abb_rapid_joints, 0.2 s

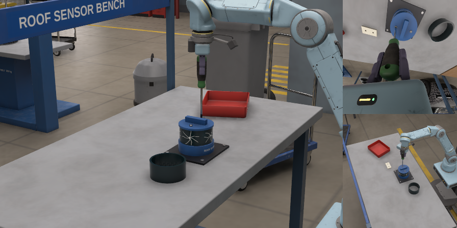R joints 12 25 18 66 -43 109 -60, 589 -17 263, 2 -1 -100, -48 88 -2, 31. Torso joints 431. Camera -229 1456 681, 51 -80 -31, -85 -53 -1
MoveAbsJ [12.4,25.1,17.8,65.7,-43.0,108.8,-59.9], vmax, fine, tool0;
g_MoveTo 30.9;
Set_torso [431.1];

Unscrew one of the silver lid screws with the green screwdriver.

MoveAbsJ [15.6,25.4,22.7,64.1,-46.7,112.8,-79.1], vmax, fine, tool0;
g_MoveTo 0.2;
Set_torso [430.2];
